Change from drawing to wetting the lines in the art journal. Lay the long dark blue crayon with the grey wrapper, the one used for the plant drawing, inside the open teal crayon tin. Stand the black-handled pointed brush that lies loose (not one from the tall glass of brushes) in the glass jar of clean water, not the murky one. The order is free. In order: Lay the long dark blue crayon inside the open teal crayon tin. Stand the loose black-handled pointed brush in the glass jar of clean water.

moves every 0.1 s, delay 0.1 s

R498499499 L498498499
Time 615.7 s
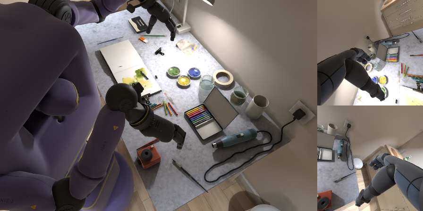C556 R509645315500600499596500470083t517489604i526592607m507592607e448646276 L509640427500600500404500529083t517511604i526408607m507408607e437642465

R499500499e502498495
R499503499e506496487 Le503501501
R499508499e509496482 L499498499e506503502
R499512499e510498481 Le508505503
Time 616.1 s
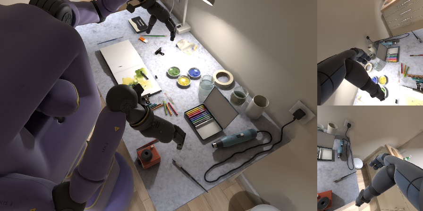C556 R509647315500600499596500470083t517489604i526592607m507592607e449646273 L509640427500600499404500529083t517511604i526408607m507408607e438642465

R499514500e510500481 Le510506503
R498515500e510501482 Le510507503
R498516499e510501483 L498498500e510506503
R498515499e509499484 Le510506503
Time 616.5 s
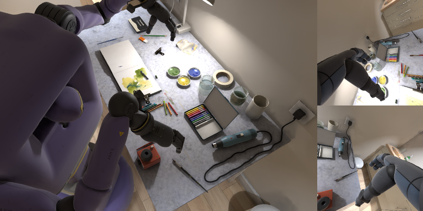C556 R510654315500600499596500470083t517489604i526592607m507592607e454646265 L509640427500600499404500529083t517511604i526408607m507408607e441645466

R498513499e509495485 Le508505502
R499509500e508490486 L498499500e506503502
R498505500e507485487 L499500500e504502502
Re505481489
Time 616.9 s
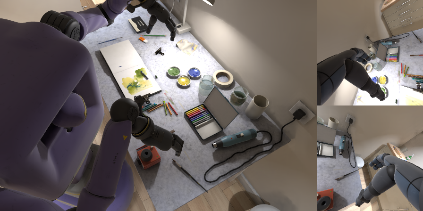C556 R510660315500600499596500470083t517489604i526592607m507592607e457644258 L509640427500600499404500529083t517511604i526408607m507408607e445648467

L498498499
hold
hold
hold
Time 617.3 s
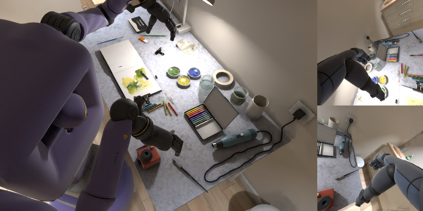C556 R509660315500600499596500470083t517489604i526592607m507592607e459639255 L509640427500600499404500529083t517511604i526408607m507408607e445648467

R497499492e499493490 L496509503500504500500t500495501i500506500m500506500
R494499484e497487480 L492519507500509500500t500489501i500512500m500512500
R492498477e494484473 L488527510500513500500t500489501i500512500m500512500e476524494
R490499473e491488471 L486532512501516500500t500487500i500512500m500512500e470522494
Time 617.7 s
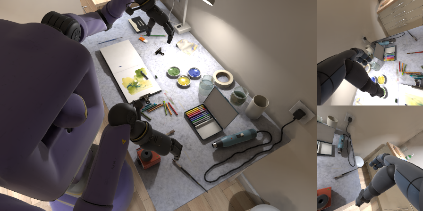C556 R508660311500600499596500470083t517489604i526592607m507592607e458636251 L507646429500600499407500538072t517503606i526416607m507416607e442653466

R490499471e488496472 L486535514501517500500t500488500i500512500m500512500e472523491
R490499471e486501474 L487535514500518500500t500487500i500512500m500512500e475522489
R491499473 L487535514500518500500t500487500i500512500m500512500
R492499477 L486535514500518499500t500488500i500512500m500512500
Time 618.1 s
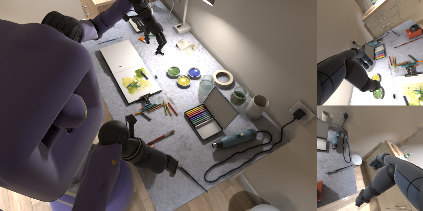C556 R504660298500600500596500470083t517489604i526592607m507592607e453633238 L501662436499600499420500560043t517489606i526430607m507430607e430663462

R493499482 L486536514500518499500t500490500i500512500m500512500
R495499487 L487535513501518500500t500491500i500506500m500506500
R497499492 L488536513501518500500t500498500i500506500m500506500
L488536513501518500500t500497500
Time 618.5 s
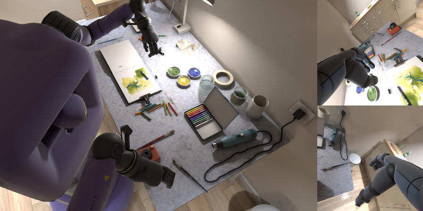C556 R502660291500600499596500470083t517489604i526592607m507592607e448634231 L496679442500600500440500580019t517477606i526442607m507442607e421669458

L488537512500518500500t500499500i500501500m500501500
L489538511500518500500t501493498i500505498m500503499
L490538510501518500500t500497500i500501500m500501500
L491537509501518499500t500494498i500505498m500503499
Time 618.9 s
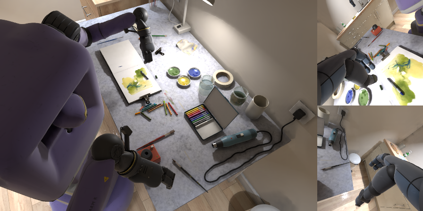C556 R502660291499600499596500470083t517489604i526592607m507592607e448634231 L491697448500600500463500593012t517474605i526446606m507446606e417670456

L492534508500516499500t501489497i500508497m500504499
L493530507500513500500t500501500i500499500m500499500
L495524505501508500500i500497501m500497501
L497519503501504500500t499507502
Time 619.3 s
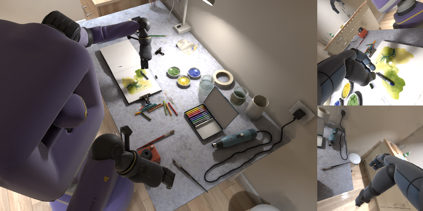C556 R502660291499600499596500470083t517489604i526592607m507592607e448634231 L488712451500600500485500599004t518469604i526449605m507449605e418670456

L498510501
hold
L499498499500500499500
hold
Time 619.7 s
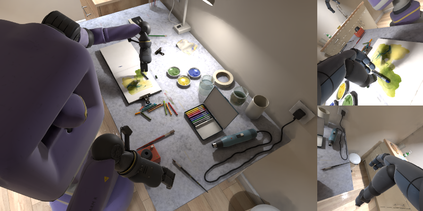C556 R502660291499600499596500470083t517489604i526592607m507592607e448634231 L487716452500600500487500599012t517474605i526446606m507446606e418670456

hold
hold
R498498499 L498497500
hold
hold
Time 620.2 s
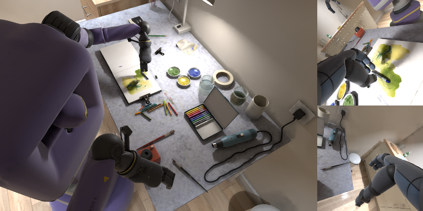C556 R502660291499600499596500470083t517489604i526592607m507592607e448634231 L487716452501600500487500599012t517474605i526446606m507446606e418670456

L499498499
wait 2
L499500499
L499502500
L499503501500499500500
L499503501
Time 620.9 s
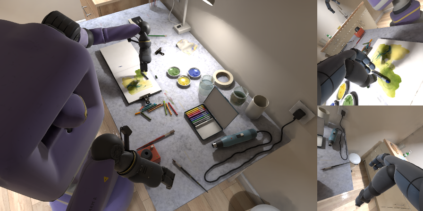C556 R502660291499600499596500470083t517489604i526592607m507592607e448634231 L487716452501600500487500599012t517474605i526446606m507446606e418670456

L499504501500499500500
L499504501500499500500
L500503500500499500500
L500503500500499500500
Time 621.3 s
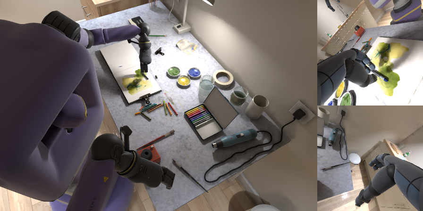C556 R502660291499600499596500470083t517489604i526592607m507592607e448634231 L487719452500600500485500599012t517474605i526446606m507446606e418671455

L499504501
L499504501500499500500
L499503500
L499503500500499500500
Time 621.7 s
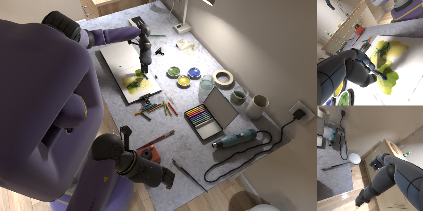C556 R502660291499600499596500470083t517489604i526592607m507592607e448634231 L487721453500600500484500599012t517474605i526446606m507446606e419671455

L499504500
L499504500
L499503500
L499503500
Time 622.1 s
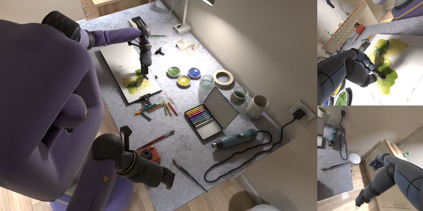C556 R502660291499600499596500470083t517489604i526592607m507592607e448634231 L487723453500600500483500599012t517474605i526446606m507446606e419672454

L499504500
L499504500
L499503499
L499503499
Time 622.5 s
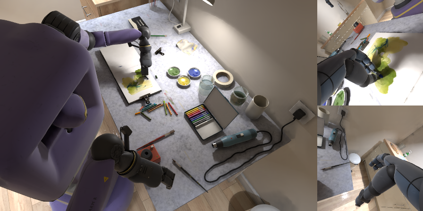C556 R502660291499600499596500470083t517489604i526592607m507592607e448634231 L487725453500600500483500599012t517474605i526446606m507446606e419672454

L499498500
hold
hold
L499499499
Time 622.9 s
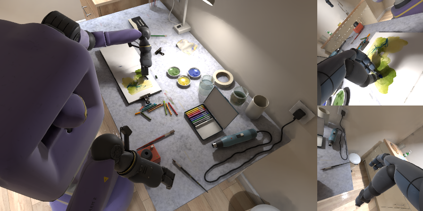C556 R502660291499600499596500470083t517489604i526592607m507592607e448634231 L488725453500600500483500599012t517474605i526446606m507446606e419672454

hold
hold
hold
hold
hold
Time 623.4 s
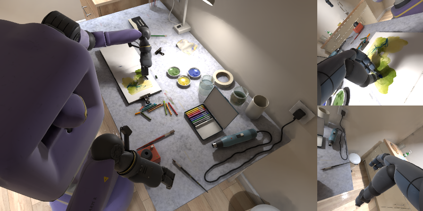C556 R502660291499600499596500470083t517489604i526592607m507592607e448634231 L488726453500600500483500599012t517474605i526446606m507446606e419673454

L499499497t500495500i500504500m500504500
L499498494
L500498494i500504500m500504500
L500499496t500496500i500504500m500504500
Lt500496500i500504500m500504500
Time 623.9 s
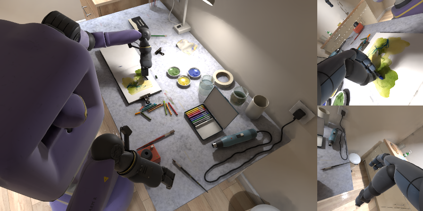C556 R502660291499600499596500470083t517489604i526592607m507592607e448634231 L488725451500600500483500599003t517470605i526450606m507450606e419673453

L499498499t500496500i500504500m500504500
Li500502500m500502500
Lt501494498i500504498m500502499
Lt502488496i500508496m500504498
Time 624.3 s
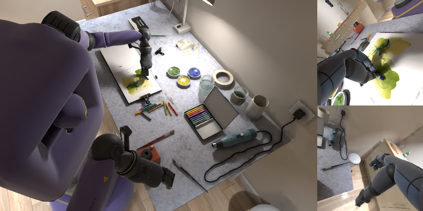C556 R502660291499600499596500470083t517489604i526592607m507592607e448634231 L488725451500600500483500599000t516467606i526454607m507454607e419673453

Lt502485494i500510495m500506498
L499496500
L499492499
L499485499
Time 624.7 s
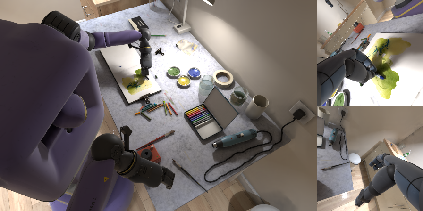C556 R502660291499600499596500470083t517489604i526592607m507592607e448634231 L488725451500600500483500599000t516463604i526456606m507456606e419673453

L498480499
L498477500
L498478500
L499486499
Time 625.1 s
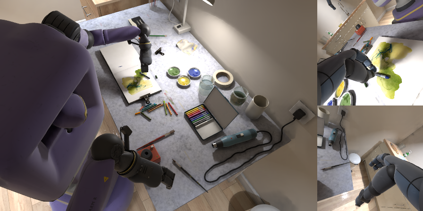C556 R502660291499600499596500470083t517489604i526592607m507592607e448634231 L488717451500600500483500599000t516463604i526456606m507456606e418671455

hold
hold
hold
L499499500500495500500t502491497i500506497m500502499
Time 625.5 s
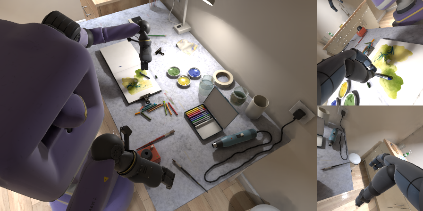C556 R502660291499600499596500470083t517489604i526592607m507592607e448634231 L488714451500600500483500599000t516463604i526456606m507456606e418670456

L499500500500491500500t501499499i500500499m500497500
L498501499500487500500t501508501i500492501m500491501
L497502499500483500500t501511501i500490501m500490501
L497502499500481500500
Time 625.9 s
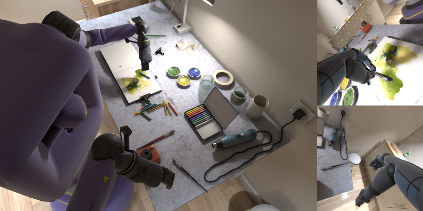C556 R502660291499600499596500470083t517489604i526592607m507592607e448634231 L487715451500600500464500593003t517468605i526449606m507449606e414673453

L498502499501482500500t500506501
L498502499500482500500t499502500i500499500m500499500
L497502499500482499500
L497503499500482499500
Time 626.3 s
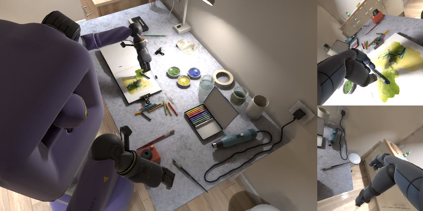C556 R502660291499600499596500470083t517489604i526592607m507592607e448634231 L487717451499600500442500582012t517474606i526446607m507446607e409675449

L498502499500482500500
L498502499500481500500
L498502499500481500500
L498502500500482500500
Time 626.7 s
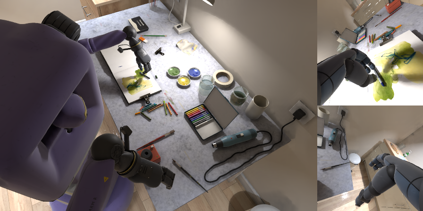C556 R502660291499600499596500470083t517489604i526592607m507592607e448634231 L486719451500600500422500562012t517474605i526446607m507446607e403678443

L498502500500482499500
L498502499500482499500e493510479
L498502499500483500500
L498502499500484500500
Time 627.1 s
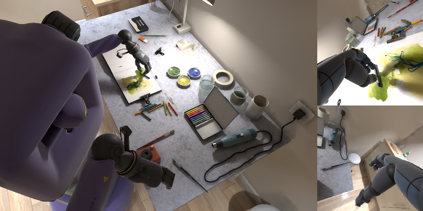C556 R502660291499600499596500470083t517489604i526592607m507592607e448634231 L486720451500600499408500539012t517474605i526446607m507446607e399682435

L498502500500486500500e493502490
L498501500500489500500e493499497
L498500499500492500500e494498499
hold
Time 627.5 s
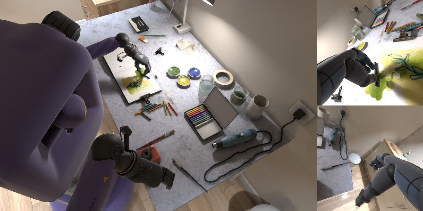C556 R502660291499600499596500470083t517489604i526592607m507592607e448634231 L485721451500600499402500520012t517474605i526446607m507446607e396683430

L499499500501499500500
hold
hold
hold
L498500499e498498503
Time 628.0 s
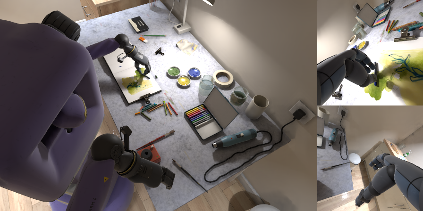C556 R502660291499600499596500470083t517489604i526592607m507592607e448634231 L485722451500600500402500518012t517474605i526446607m507446607e396683430

L498503499e496496506
L498504499e496495507
L498504499499501499500e497495505
L498503499e498497503
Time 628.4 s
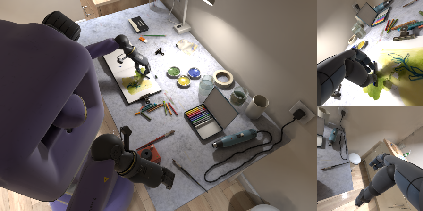C556 R502660291499600499596500470083t517489604i526592607m507592607e448634231 L485723450500600500402500518012t517474605i526446607m507446607e394681432

L499503500
L499504500
L500504499
L499504499
